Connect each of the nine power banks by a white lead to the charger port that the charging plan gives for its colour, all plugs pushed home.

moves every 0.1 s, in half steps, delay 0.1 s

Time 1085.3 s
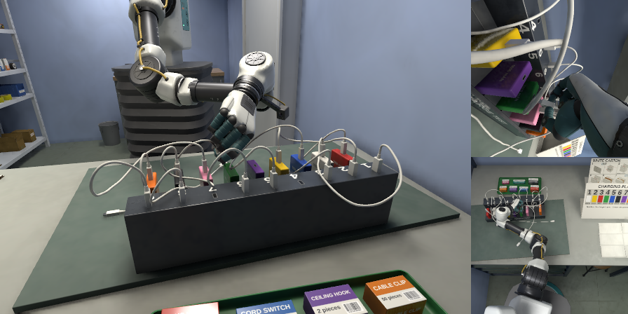C523 R486552374432569477526493404000t518536605i519556608m507545563r490543556l478541551e442523448

R517500507498500510500
R517496507497500507500
R517494507497500507500
R515494507497500507500
R513496507499500506500
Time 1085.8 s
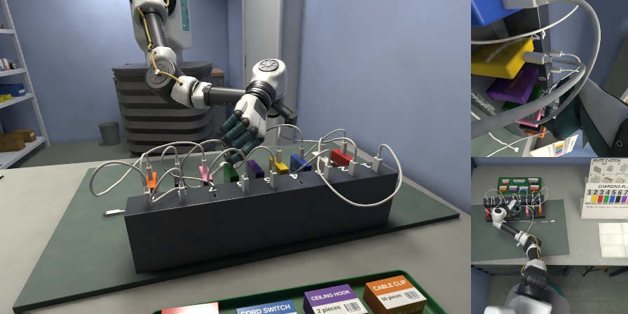C523 R490552375427563476526493404000t518536605i519556608m507545563r490543556l478541551e451525452

R509496506499500504500
R507496505499500504500
hold
R500496502
hold
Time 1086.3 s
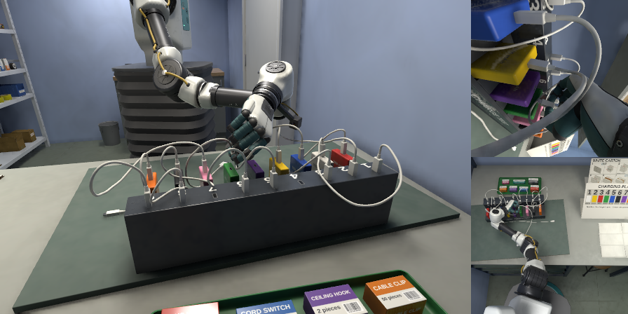C523 R492552375425561475526494404000t518536605i519556607m507545563r490543556l478541551e454525453

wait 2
R498496502497500506500
R498494502496500511500
R498494502494500519500
R496494501493502525500
R496496501493502525500
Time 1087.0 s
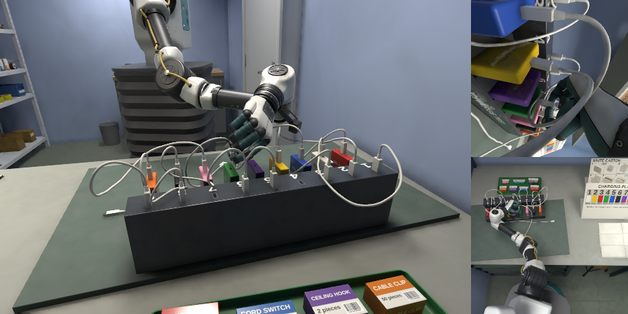C523 R491551375419553474527493404000t518536605i519556608m507545563r490543556l478541551e458524455

R496494499494500523500
R496494499495500517500t503521489i505478482
R496494501495500513500
hold
hold
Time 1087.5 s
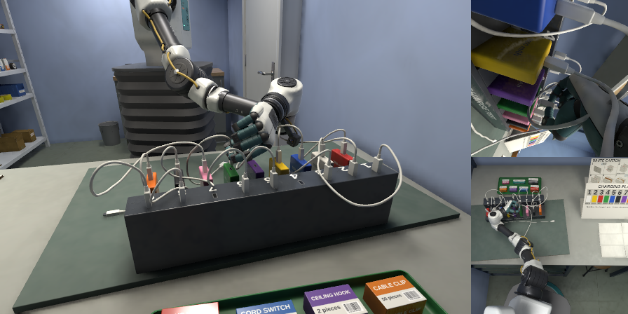C523 R490551374412538473527494404000t517536606i519556607m507545563r490543556l478541551e462524457

R498496502500500500500t504522487i505479483
hold
hold
hold
R498496502
R498498500
